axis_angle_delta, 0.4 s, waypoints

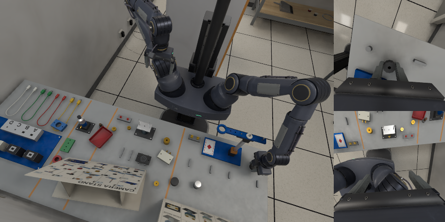R 156 -200 353, 0 0 -100, 0 -100 0, 110. L 358 416 26, -9 -2 -100, 96 27 -9, 32. Base. Camera 778 -17 1002, -52 -10 -85, -29 95 7

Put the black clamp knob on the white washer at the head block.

right position: 0.0 0.0 0.0; rotation: -0.10 -0.99 0.03 0.1
left position: 2.9 0.2 14.7; rotation: 0.09 -0.27 -0.96 5.3; gripper: 0.1
base: 0.0 0.0 0.0
